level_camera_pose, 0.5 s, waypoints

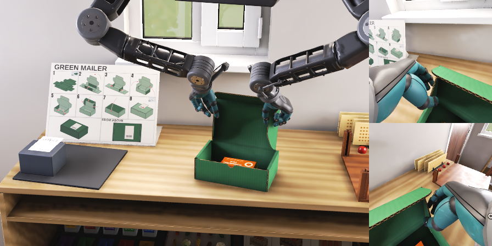R 281 673 1646, -23 90 38, 95 13 27, 18, tips 16 33 123, 23 71 126, 6 62 124, -10 40 64. L 99 674 1719, 43 90 10, 48 -13 -87, 24, tips 15 -27 124, 24 -67 125, 6 -66 125, -10 -41 66. Base. Camera 867, 0 38 92, 100 -1 0
R570668662477590538595513527018t500500500i500500500m500500500r500500500 L525669680543590510548487413024t500500500i500500500m500500500r500500500 B500500500

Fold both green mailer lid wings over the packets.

R580662658476589538595514527038t499487501i501502500m500511501r500500501 L516659682544589510547486413039t500508500i500492500m500492500
